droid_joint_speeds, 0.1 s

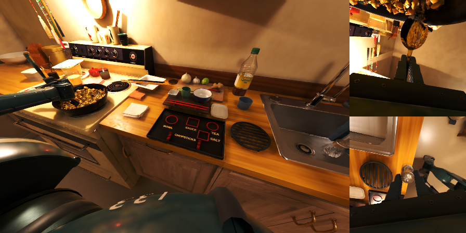R joints 139 60 -125 110 -66 90 108, 404 -299 187, 1 0 -100, -91 -42 -1, 28. L joints 61 93 -77 89 6 -69 -76, 395 778 151, 26 95 -17, -97 26 -2, 8. Torso joints 402. Base. Head 20 42. Camera 108 29 421, 70 25 -67, 34 -94 0

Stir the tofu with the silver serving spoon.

[0.00, 0.00, 0.00, 0.00, 0.00, 0.00, 0.00, 0.83, -0.02, 0.06, -0.01, -0.02, -0.04, 0.26, 0.02, 1.00, 0.000, 0.000, 0.000, 0.00, 0.00, 0.00]
